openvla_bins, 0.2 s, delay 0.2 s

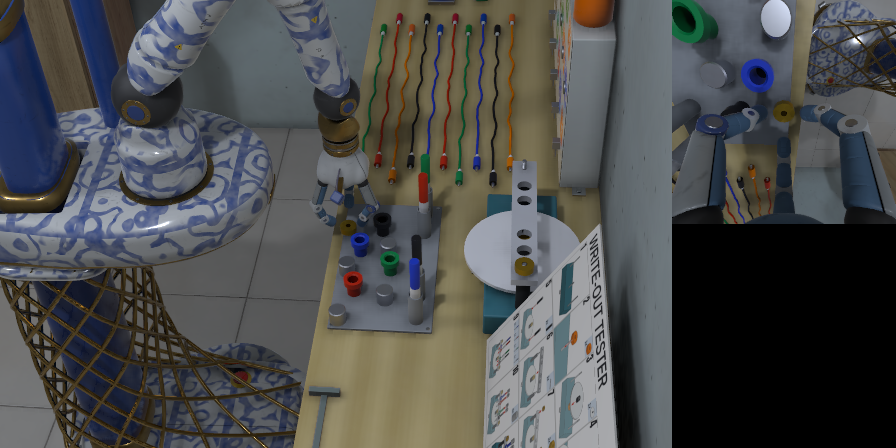R 20 -19 1863, 7 73 68, -81 -36 47, 44, tips 0 -30 147, 26 15 146, -26 15 146. Base. Camera 1302, -7 -73 -68

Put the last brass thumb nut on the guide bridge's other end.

129 129 128 128 128 128 78 128 128 128 128 128 128 128 128 128 128 128 128
